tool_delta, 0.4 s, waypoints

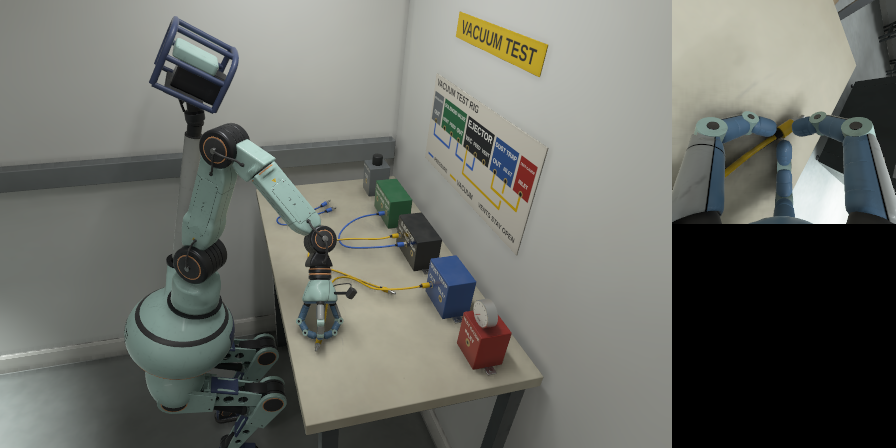R -20 899 837, 2 74 -67, -84 -34 -41, 21, tips 0 -18 133, 16 9 133, -16 10 132. Base. Camera 911, 1 55 84, 100 -2 0

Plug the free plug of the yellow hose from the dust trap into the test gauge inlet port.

R496498505500500500495t500505500i496497500m504498500 B500500500
